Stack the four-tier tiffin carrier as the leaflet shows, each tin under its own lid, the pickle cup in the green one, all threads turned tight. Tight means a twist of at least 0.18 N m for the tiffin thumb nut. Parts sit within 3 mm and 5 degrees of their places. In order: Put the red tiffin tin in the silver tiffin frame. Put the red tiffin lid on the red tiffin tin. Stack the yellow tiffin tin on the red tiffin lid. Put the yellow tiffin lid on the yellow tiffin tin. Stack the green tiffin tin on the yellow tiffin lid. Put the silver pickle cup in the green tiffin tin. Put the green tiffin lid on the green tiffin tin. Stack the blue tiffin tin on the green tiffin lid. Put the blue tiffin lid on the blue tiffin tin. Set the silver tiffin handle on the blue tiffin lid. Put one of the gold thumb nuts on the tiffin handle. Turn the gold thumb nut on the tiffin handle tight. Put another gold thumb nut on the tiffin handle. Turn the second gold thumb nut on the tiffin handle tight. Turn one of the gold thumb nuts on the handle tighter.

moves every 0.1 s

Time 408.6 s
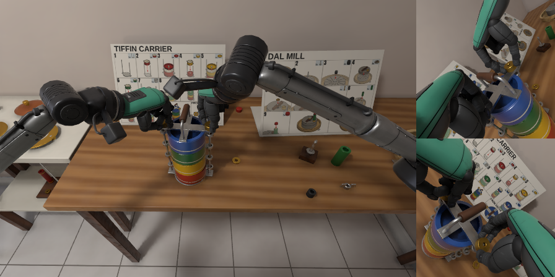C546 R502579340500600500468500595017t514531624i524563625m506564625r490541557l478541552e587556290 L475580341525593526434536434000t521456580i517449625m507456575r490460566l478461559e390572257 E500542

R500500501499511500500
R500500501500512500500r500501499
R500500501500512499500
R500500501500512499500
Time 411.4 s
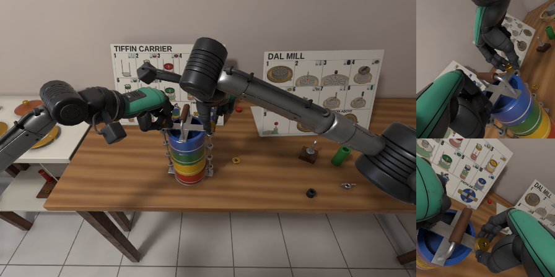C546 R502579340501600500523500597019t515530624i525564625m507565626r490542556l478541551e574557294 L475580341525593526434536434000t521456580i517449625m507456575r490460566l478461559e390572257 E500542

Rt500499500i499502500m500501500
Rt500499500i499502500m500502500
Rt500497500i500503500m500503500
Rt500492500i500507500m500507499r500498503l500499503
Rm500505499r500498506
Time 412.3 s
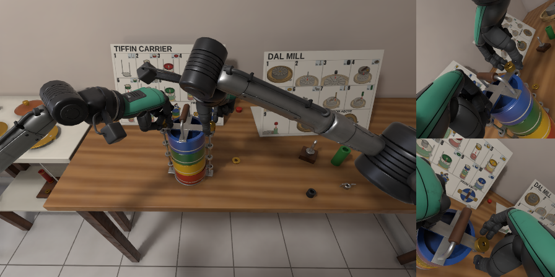C546 R502579340501600500523500597036t515521624i524573626m507572626r490541563l479539557e574557294 L475580341525593526434536434000t521456580i517449625m507456575r490460566l478461559e390572257 E500542

R500501501500498500500r500500502l500500502
R500501501500494500500r500500502
R501501501500488500500
R501500501499484500500r500499501
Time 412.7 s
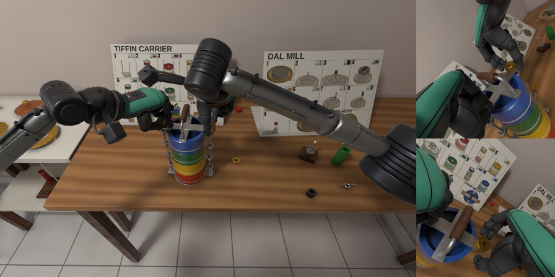C546 R502579340501600500514500599036t515521624i524573626m507572626r490541565l479539559e576557293 L475580341525593526434536434000t521456580i517449625m507456575r490460566l478461559e390572257 E500542

R500500501499482501500
R499500502500481501500r500500501 Li500500499
R500501502500480501500
R500501501500480500500
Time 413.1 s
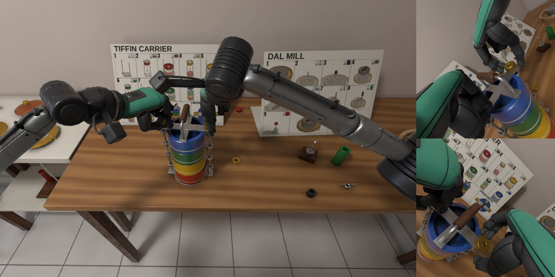C546 R502579340500600500486500599036t515521624i524573626m507572626r490540566l479539559e583558291 L475580341525593526434536434000t521456580i517449625m507456575r490460566l478461559e390572257 E500542

R500501501500482500500
R500500501500483501500
R499500501500486501500
R500500502500491500500
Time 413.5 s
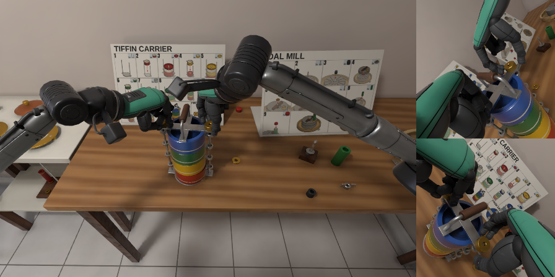C546 R502579340500600500462500592036t515521624i524573626m507572626r490540566l479539559e587558289 L475580341525593526434536434000t521456580i517449625m507456575r490460566l478461559e390572257 E500542

R500501502499495500500
hold
hold
Ri500499500m500499500
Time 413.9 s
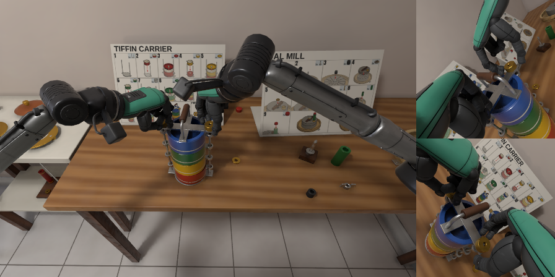C546 R502579340500600500458500591036t515521624i524572626m507572626r490540566l479539559e588558288 L475580341525593526434536434000t521456580i517449625m507456575r490460566l478461559e390572257 E500542

Rt500504501i500494500m500494500
hold
Rt500505500i500494500m500494500
Rt500506500i500499500
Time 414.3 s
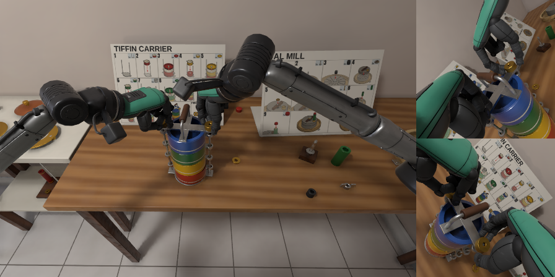C546 R502579340500600500458500591027t515526625i524568626m507567626r490540566l479539559e588558288 L475580341525593526434536434000t521456580i517449625m507456575r490460566l478461559e390572257 E500542

R499500500500500500500t500506499m500500499
Rt500505500i500500499m500500499
Rt500505500
Rt501505499i500494499m500495499
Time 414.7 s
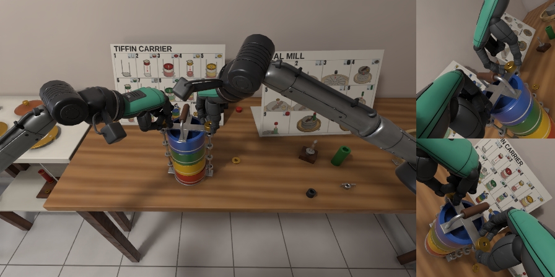C546 R502579340500600500458500591023t515530625i524570625m507568626r490540566l479539559e588558288 L475580341525593526434536434000t521456580i517449625m507456575r490460566l478461559e390572257 E500542

Rt502516494i499488497m499490496r500500497l500500498
Rt503525489i498485496m499485494l501500497
Rt502518493i499491497m499488495r500500497
Ri499492498m500489496r500500497l501501497
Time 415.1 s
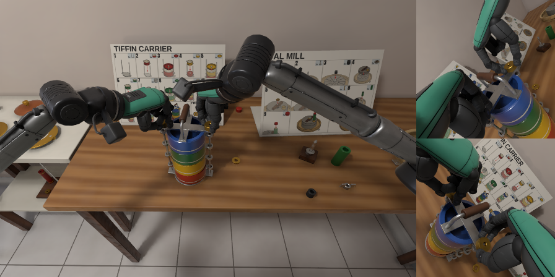C546 R502579340500600500458500591018t515532624i524564625m506566625r490540563l479539556e588558288 L475580341525593526434536434000t521456580i517449625m507456575r490460566l478461559e390572257 E500542

Rr500500497
Rr500500497l500500498
Rr500500497l500500498
hold
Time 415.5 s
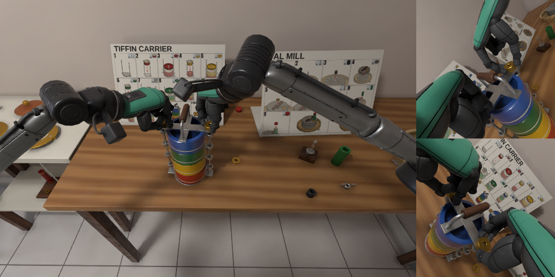C546 R502579340500600500458500591018t515532624i524564625m506566625r490540559l479540553e588558288 L475580341525593526434536434000t521456580i517449625m507456575r490460566l478461559e390572257 E500542

Rr500501497l500501498 Li499499500
hold
hold
R499499501500505500500r499501499l500501499
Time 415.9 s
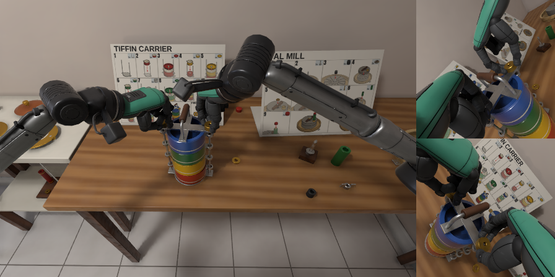C546 R502579340500600500459500591018t515532624i524564625m506566625r490541557l478541552e588558288 L475580341525593526434536434000t521456580i517449625m507456575r490460566l478461559e390572257 E500542

R499499501500509500500e496497503
R499499501500511500500
R499499501500512500500t504519494r500502499
R500500501500512500500t505522492i498491497m499487495
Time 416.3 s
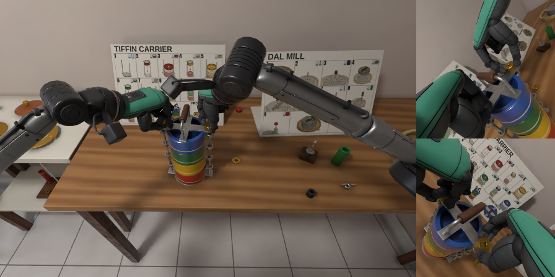C546 R502579340499600500474500597018t513532624i524564625m506566625r490543556l478542551e586557290 L475581341525593526434536434000t521456580i517449625m507456575r490460566l478461559e390572257 E500542

R500500501500511500500t506525490i498490497m499485494
R500499501500508499500t506526489i498489496
R500499501499505499500
R500499501499504500500
